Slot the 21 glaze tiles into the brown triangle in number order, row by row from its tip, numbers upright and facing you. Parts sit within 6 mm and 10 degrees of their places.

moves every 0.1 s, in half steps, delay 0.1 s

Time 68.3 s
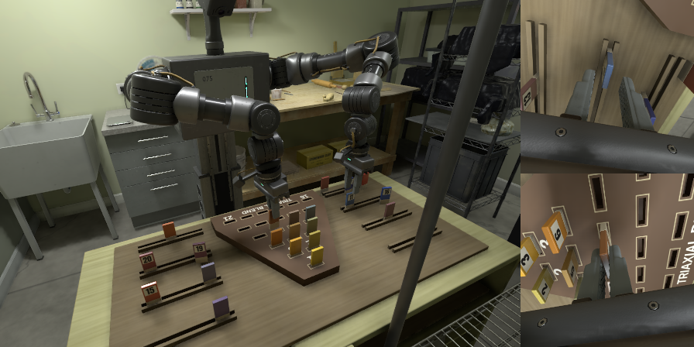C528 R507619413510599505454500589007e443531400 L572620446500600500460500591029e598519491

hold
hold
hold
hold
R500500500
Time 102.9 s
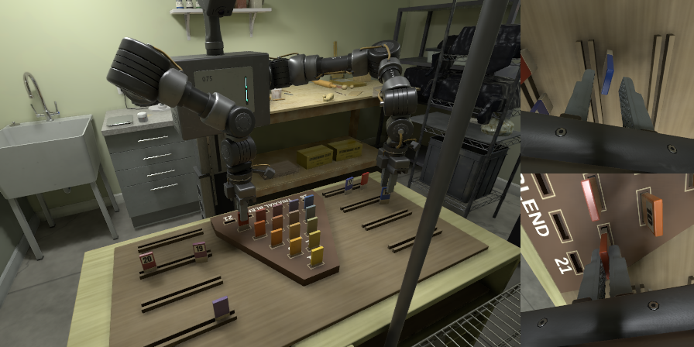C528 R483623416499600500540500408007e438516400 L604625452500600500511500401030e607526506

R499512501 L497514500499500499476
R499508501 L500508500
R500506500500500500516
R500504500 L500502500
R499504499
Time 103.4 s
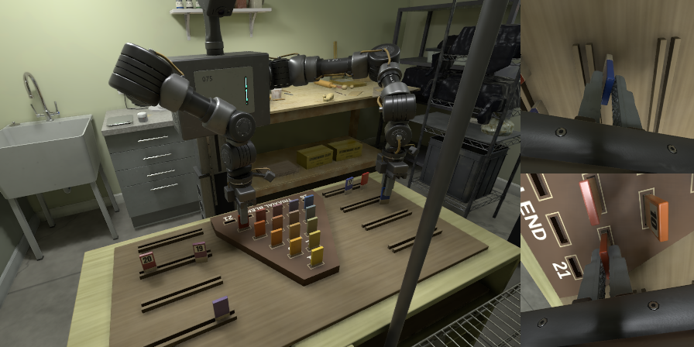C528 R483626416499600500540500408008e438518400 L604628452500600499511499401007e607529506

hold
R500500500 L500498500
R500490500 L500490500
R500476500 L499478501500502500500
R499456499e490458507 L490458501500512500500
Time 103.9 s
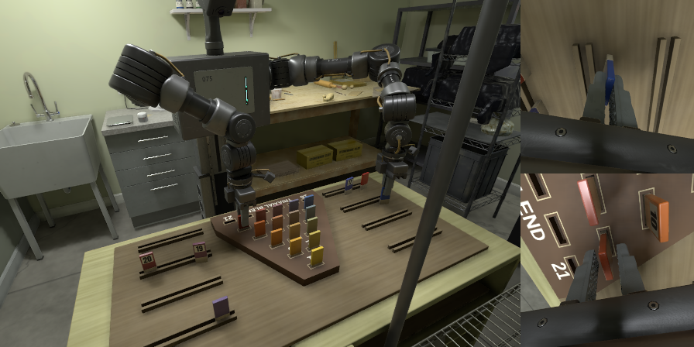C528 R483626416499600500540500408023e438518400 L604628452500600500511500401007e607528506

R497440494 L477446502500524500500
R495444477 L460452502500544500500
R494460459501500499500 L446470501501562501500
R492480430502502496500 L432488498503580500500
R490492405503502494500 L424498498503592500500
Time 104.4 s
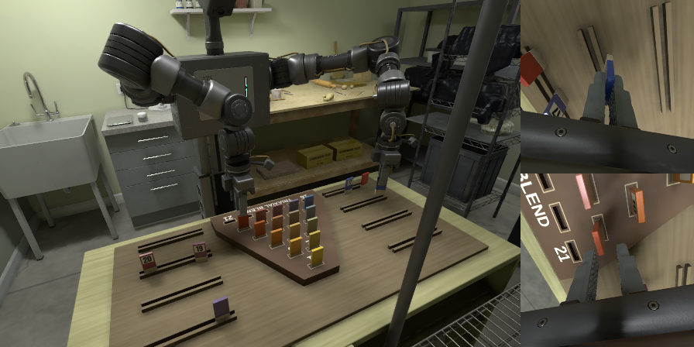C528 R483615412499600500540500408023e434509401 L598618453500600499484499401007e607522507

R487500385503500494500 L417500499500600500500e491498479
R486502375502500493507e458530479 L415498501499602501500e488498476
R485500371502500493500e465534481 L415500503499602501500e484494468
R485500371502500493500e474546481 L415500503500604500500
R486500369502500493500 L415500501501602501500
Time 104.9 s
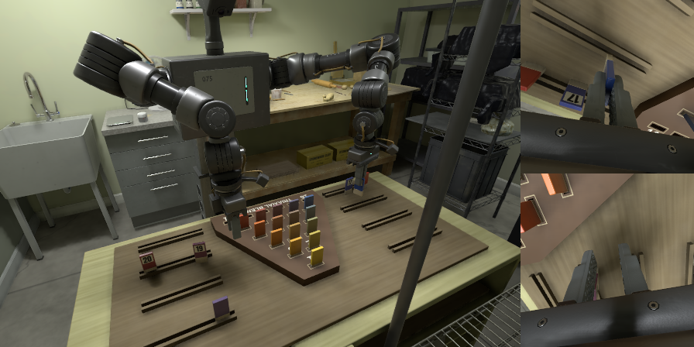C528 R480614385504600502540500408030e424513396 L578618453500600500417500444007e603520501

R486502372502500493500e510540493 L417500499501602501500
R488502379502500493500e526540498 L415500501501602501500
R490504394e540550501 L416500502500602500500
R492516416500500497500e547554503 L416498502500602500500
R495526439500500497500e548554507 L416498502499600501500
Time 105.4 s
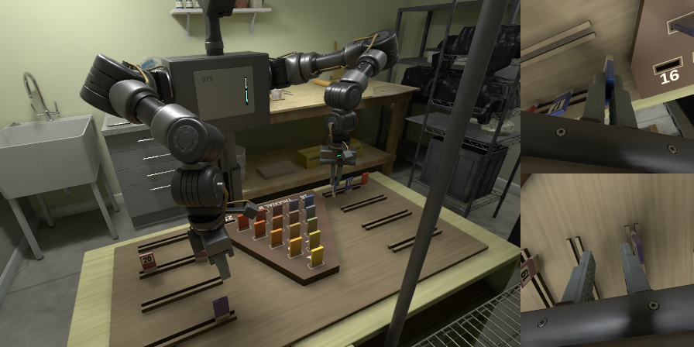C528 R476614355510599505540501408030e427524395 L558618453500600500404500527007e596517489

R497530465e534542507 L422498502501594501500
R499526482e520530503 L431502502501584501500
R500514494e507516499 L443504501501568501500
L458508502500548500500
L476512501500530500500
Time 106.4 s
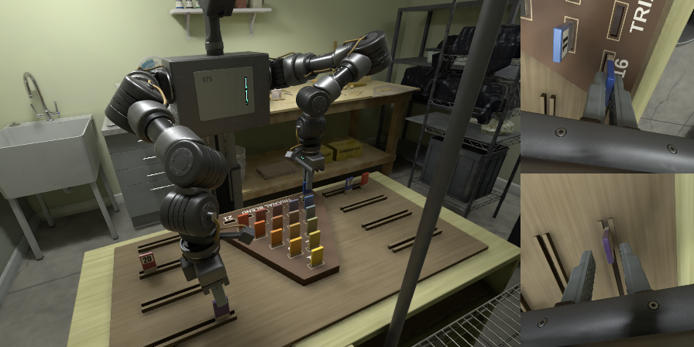C528 R475620346511599505540500408030e434533396 L537621454499600500460499592007e584518475

hold
hold
L501502499500500497500
L503506500
L501510501
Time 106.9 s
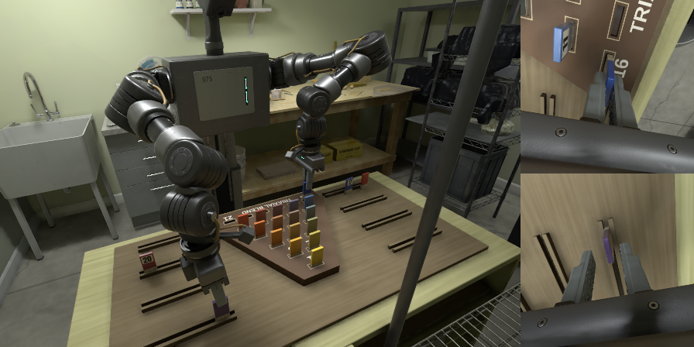C528 R475620346511599505540500408030e434533396 L537621454500600500460500592007e583518475

L501516501
L500518500
R500500500 L500518500
L500514500
L500510500500500500516
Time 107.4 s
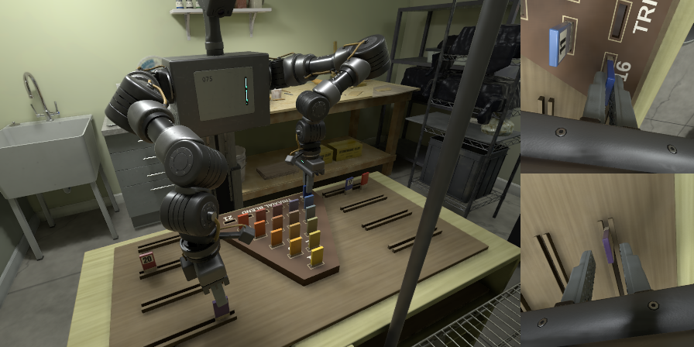C528 R475620346511599505540500408030e434533396 L537625454500600500460500592007e583521474

L499506501
hold
hold
hold
L501490501
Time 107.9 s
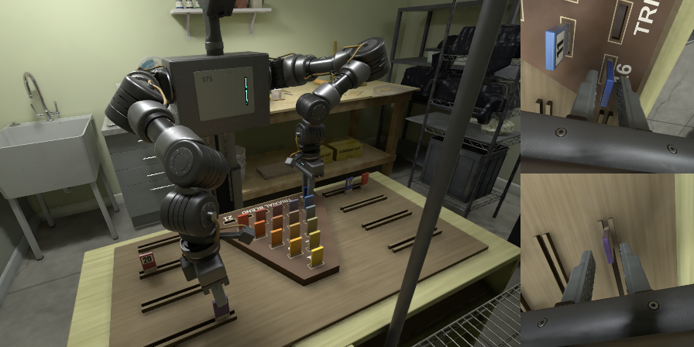C528 R475620346511599505540500408030e434533396 L537626454500600500460500592023e583522474

L504478502
L515460507500498500500
L532452514500496500500
L556462524500494500500e541464555
L578478533500494500500e553476571
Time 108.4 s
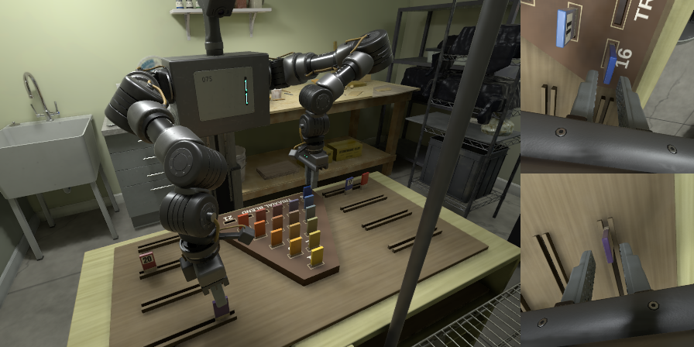C528 R475620346511599505540500408030e434533396 L541619456500600500458500591023e586517478

L604492542500492500500
L619498550500490500507
L619500550500490500500e578524619
L605502547500492500500e565538612
L584504536500492500500e547534590
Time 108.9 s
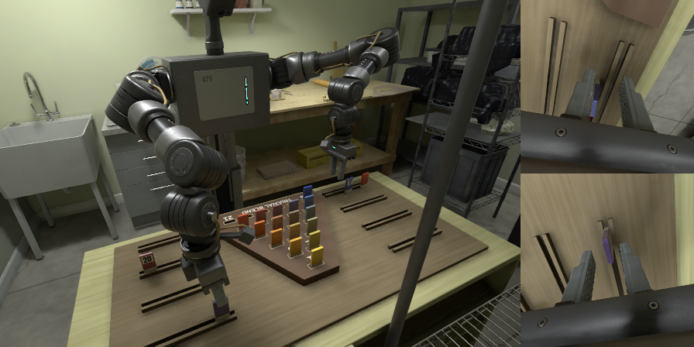C528 R475620346511599505540500408030e434533396 L567617466500600500452500588030e602516500

L562506527500494500500
L535510514
L517514506
L506512500
hold
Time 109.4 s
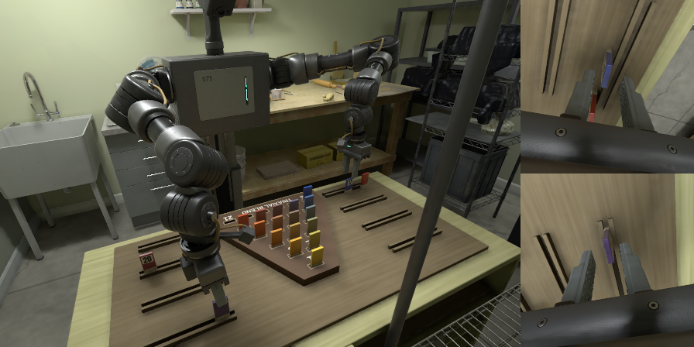C528 R475620346511599505540500408030e434533396 L578619471500600500449500586030e609522515

hold
hold
L499502501
L499508501
L499518501
L500526500500502500500
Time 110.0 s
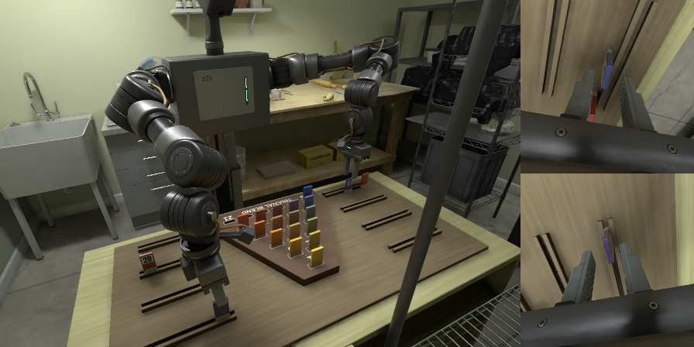C528 R475620346511599505540500408030e434533396 L578620471500600500449500586030e609523514

L500530500
L500530500
L500524500
L500516500500500500477
L500508500e503512503
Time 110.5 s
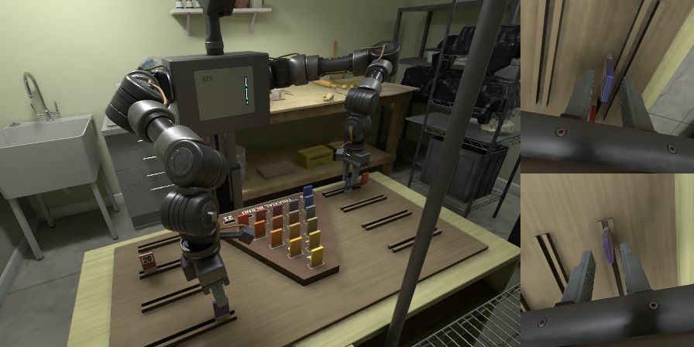C528 R475620346511599505540500408030e434533396 L578627471500600500450500587030e610527513

hold
hold
hold
hold
L500500500500500500497
L500490500
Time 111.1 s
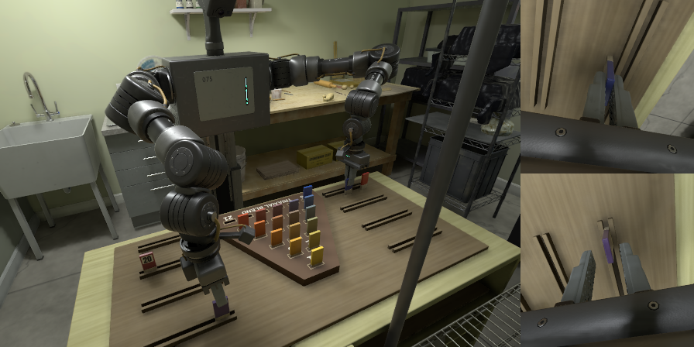C528 R475620346511599505540500408030e434533396 L578628471500600500450500587007e610528513

L497476500500498500500
L492452497500488500500
L483432494500474500500
L471418487500454500500
L459416483500438500500
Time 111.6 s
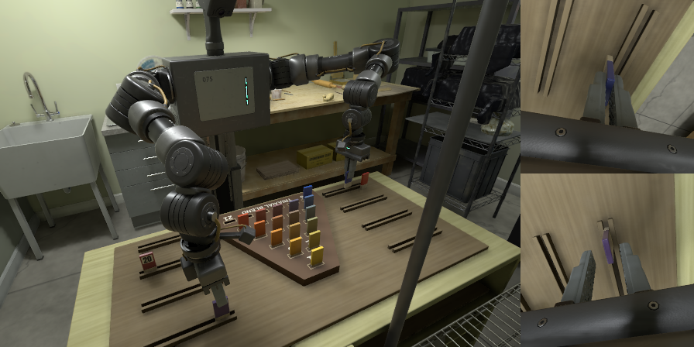C528 R475620346511599505540500408030e434533396 L576618470500600500441500581006e609524514

L448432477500420500500e475448465
L441454476500406500500
L437476474501398499500
L436492473500396500500
L436500473500396500500
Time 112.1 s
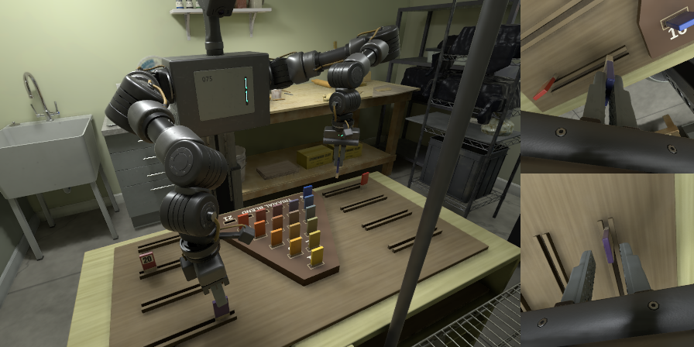C528 R475620346511599505540500408030e434533396 L563606465500600500402500521006e604514506

L436502473500396500500e465494437
L436500473500396500500e463492438
L436498473499396501500e458494441
L436498473499396501500
L437500474500396500500
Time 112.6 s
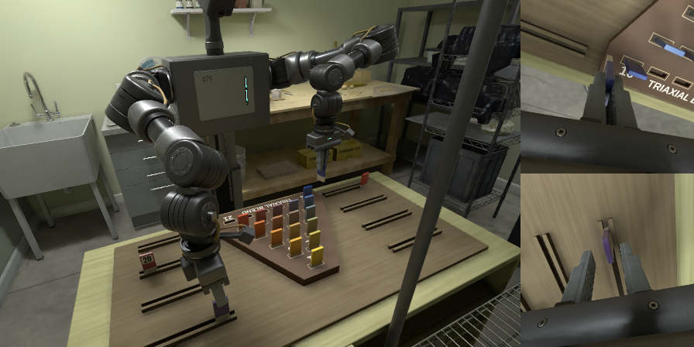C528 R475620346511599505540500408030e434533396 L547606458500600500421500439006e595513490

L436500473500396500500
L436500473500398500500
L437500474499400501500e450498451
L441500476499402501500
L448504477500414500500
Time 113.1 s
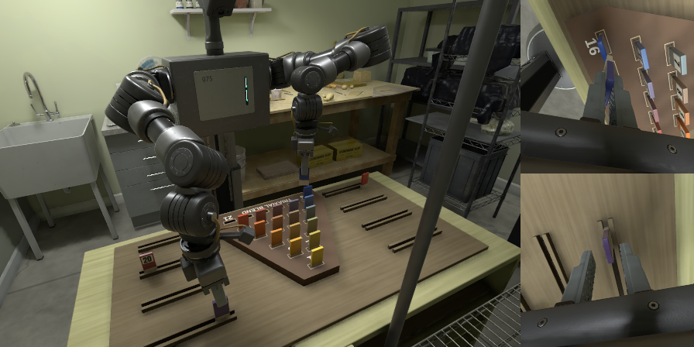C528 R475620346511599505540500408030e434533396 L532606452500600500493500400006e584513477

L457512483501430501500
L471528489500452500500
L483544494499468501500
L492556497
L499558499500494500500
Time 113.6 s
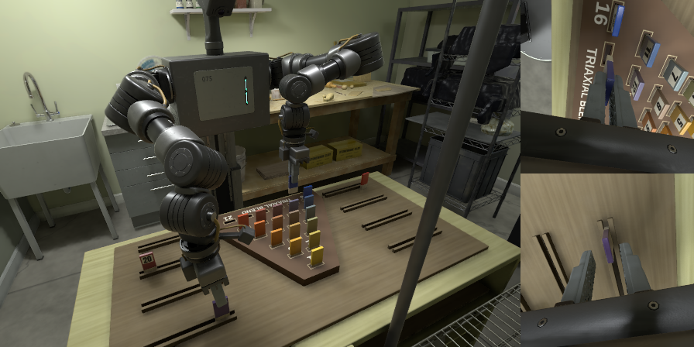C528 R475620346511599505540500408030e434533396 L524612448500600500539500408006e576518469

L500548500
L500532500
L499516501
hold
hold
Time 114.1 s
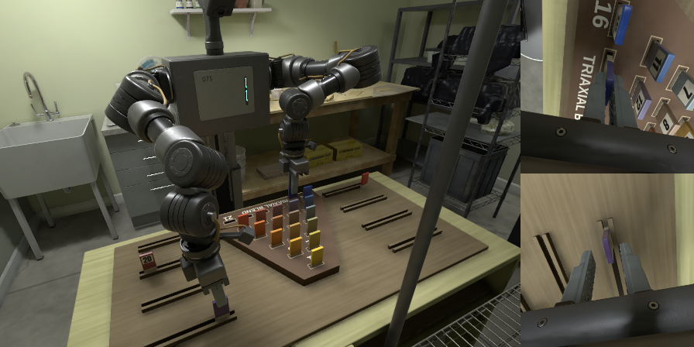C528 R475620346511599505540500408030e434533396 L524621448500600500540500408006e575526466

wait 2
R500504500 L501500499
R500510500 L501502499
R501520501500498500500 L501506501
R501526501 L501510501
R501532501 L501514501
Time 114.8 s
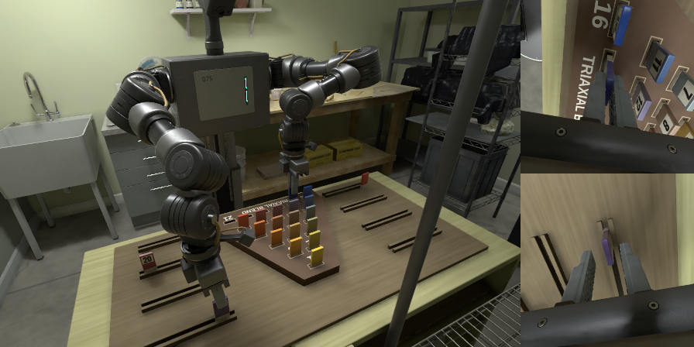C528 R475621346511599505540500408030e435534396 L524622448500600500540500408006e575527466

R500532500 L500516500
R500524500 L500514500499500501500e500506500
R500516500500500500477 L500512500
R500508500 L500508500
R500504500 L500506500500500500516
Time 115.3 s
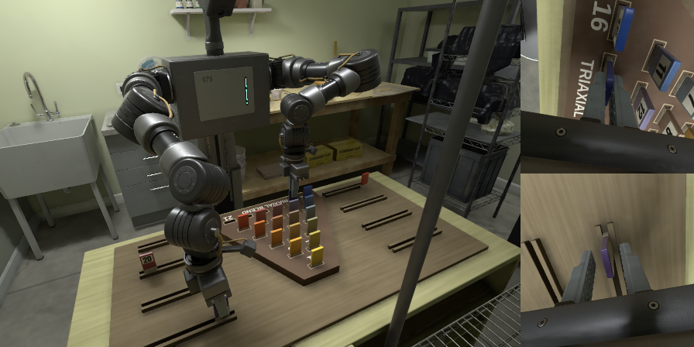C528 R475628346511599505541500409030e436539396 L524625448500600500540500408006e576529466

L500504500
L500504500
hold
R500498500 L499500501
R500490500500500500497 L499490501
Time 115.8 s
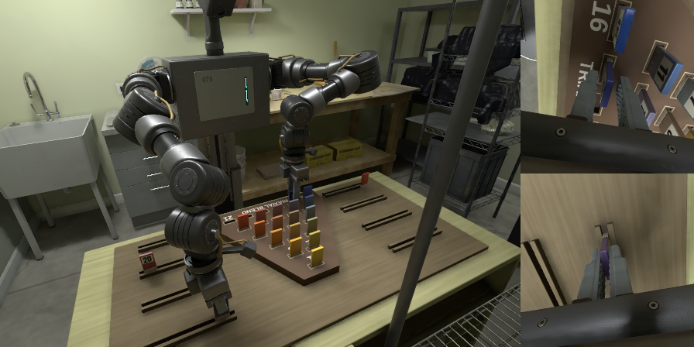C528 R475628346511599505541500409007e436540397 L524626448500600500540500408022e576530466

R500476500 L501478501
R500452503 L503460503
R503430509 L507450504
R509412524 L522458512499498501500
R514410544 L543474520498496504500
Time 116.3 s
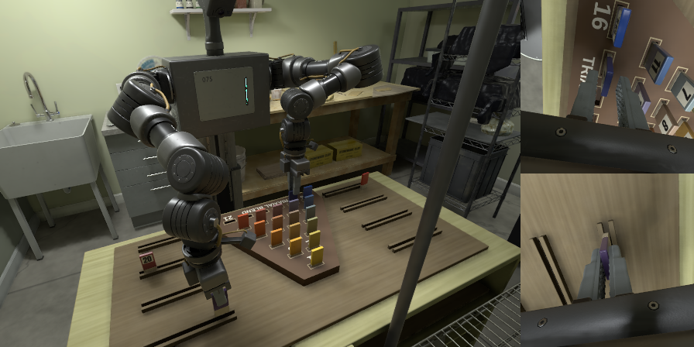C528 R476621347511599505541500409007e435533396 L525620449500600500540500408022e576525467

R525420570 L573490533497494506500
R534438591 L595496542496494507507e597500596
R542462611 L615500551494494508500e607506624
R546482624 L626500554494492511500e605510648
R546494630 L630500559494492511500e596516665
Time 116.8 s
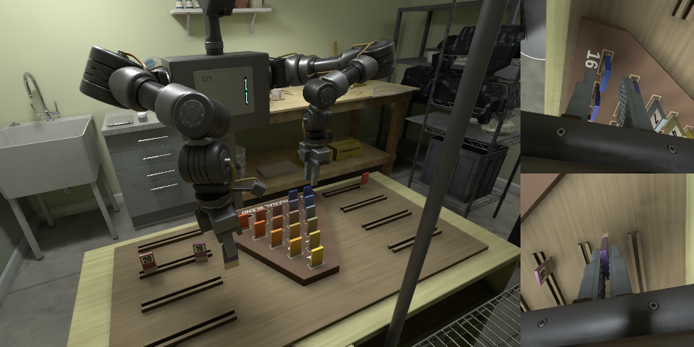C528 R482604364511599505541500409007e425517395 L543616456495600496544499410029e595523486

R545498631 L633500559494492511500e580516675
R545500628 L630500559494492511500e559520670
R546502630 L629500557494492511500e540522658
R548500631 L620498554496492510500e526520641
R548500631 L610502550496492510500e513518615
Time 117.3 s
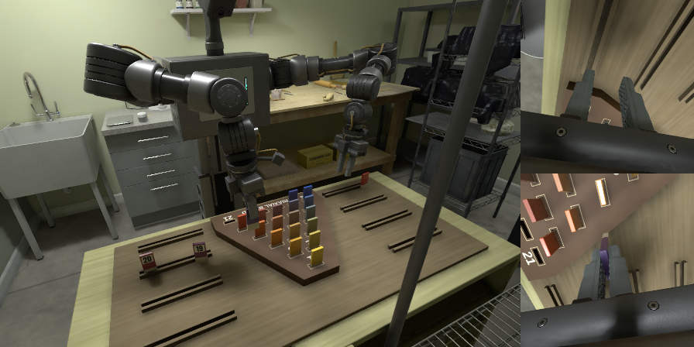C528 R493603395511599504541500409007e427516396 L574616470485598490550499413029e613528526

R546500630 L587504539496494507500
R545502626 L563506526
R542512623 L536514515499498501500
R539524614 L517516506
R534542594 L504512502
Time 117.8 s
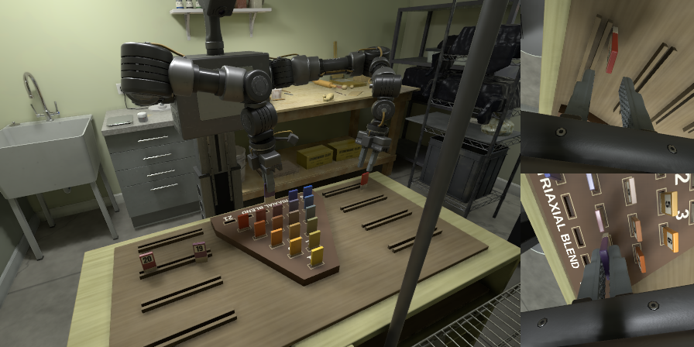C528 R505604426511599505541500409007e443517402 L594618478480597487554500416029e615531545

R526558574
R516566546
R508564526
R503548509
R500532503
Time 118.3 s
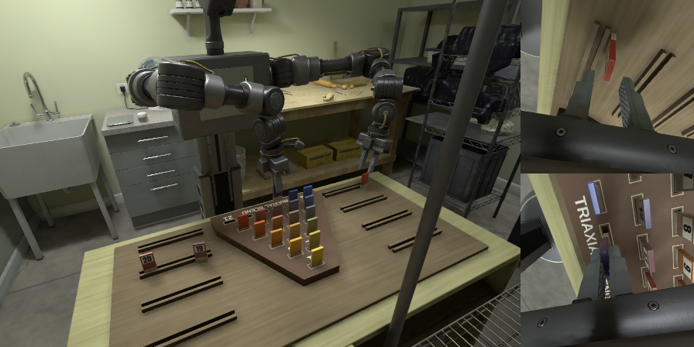C528 R511617442511599505540500409007e456527407 L595619479480597487554500416029e615532546

hold
R500504500499502499500
R500500500
hold
hold
